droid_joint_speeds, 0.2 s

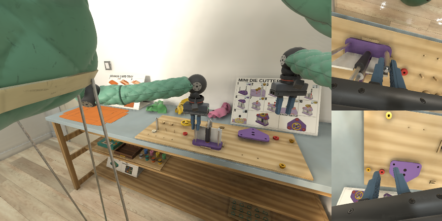R joints 14 52 -16 97 54 -96 -3, 687 -567 191, 0 0 -100, -31 95 0, 30. L joints 39 5 -72 90 38 -97 71, 598 -218 103, 0 0 -100, 3 100 0, 14. Torso joints 946. Base. Camera -77 -389 458, 84 41 -36, 42 -91 -5

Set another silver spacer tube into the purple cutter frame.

[0.00, 0.00, 0.00, 0.00, 0.00, 0.00, 0.00, 0.73, -0.04, -0.01, -0.03, -0.10, -0.05, 0.10, -0.03, 1.00, 0.002, 0.000, 0.000, 0.00]
